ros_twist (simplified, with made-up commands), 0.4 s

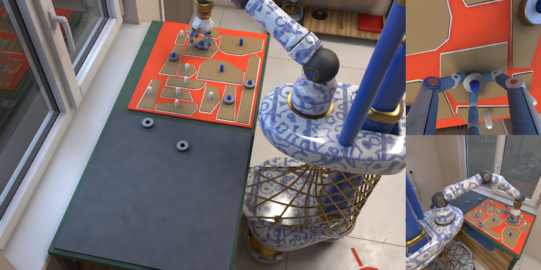R 521 -380 32, 4 1 -100, 77 -64 2, 37, tips 0 -25 146, 24 14 146, -23 13 146. Base. Camera 233 1060 1233, 12 -61 -78, -98 -20 0

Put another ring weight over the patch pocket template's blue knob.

twist: {linear: {x: -0.001, y: -0.001, z: -0.007}, angular: {x: 0.00, y: 0.00, z: 0.00}}
gripper: {position: 0.040}
thumb: {thumb_x: 0.003, thumb_y: -0.041, thumb_z: 0.015}
index: {index_x: 0.055, index_y: 0.026, index_z: 0.023}
middle: {middle_x: -0.058, middle_y: 0.030, middle_z: 0.027}
cmd_vel: {linear: {x: 0.000, y: 0.000}, angular: {z: 0.000}}
